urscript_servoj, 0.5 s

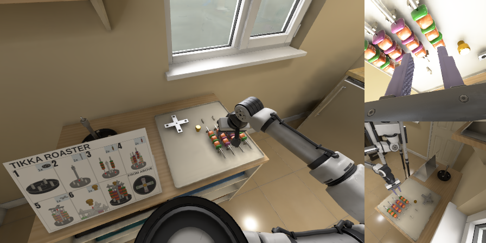R joints 85 91 -89 126 84 -72 31, 675 -123 147, 33 11 -94, -19 98 5, 33. Torso joints 664. Base. Head 8 47. Camera 249 11 655, 67 10 -73, 14 -99 0
servoj([1.4850, 1.5934, -1.5447, 2.1935, 1.4694, -1.2548, 0.5433])
rq_move(177)
set_torso([0.664])
set_base([0.000, 0.000, 0.0000])
set_head([0.1412, 0.8218])

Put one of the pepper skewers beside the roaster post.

servoj([1.6468, 1.4687, -1.6026, 1.9152, 1.5429, -1.1643, -0.1661])
set_torso([0.665])
